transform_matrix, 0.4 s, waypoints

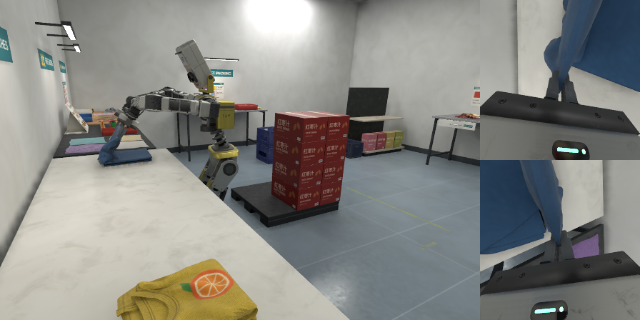R 595 -246 977, 50 23 -83, 83 15 54, 6. L 549 2 978, 55 2 -84, -82 -16 -54, 7. Base. Camera 315 1744 1295, -26 -93 -27, -96 27 1
right matrix: -0.252 0.828 0.501 0.595 0.961 0.152 0.232 -0.246 0.116 0.540 -0.833 0.977; gripper: 0.006
left matrix: 0.142 -0.824 0.549 0.549 -0.987 -0.158 0.017 0.002 0.073 -0.544 -0.836 0.978; gripper: 0.007
base: 0.000 0.000 0.000

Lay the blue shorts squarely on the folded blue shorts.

right matrix: -0.269 0.771 0.578 0.498 0.958 0.148 0.247 -0.266 0.105 0.620 -0.778 0.928
left matrix: 0.129 -0.771 0.624 0.451 -0.989 -0.143 0.027 -0.017 0.068 -0.621 -0.781 0.928; gripper: 0.005
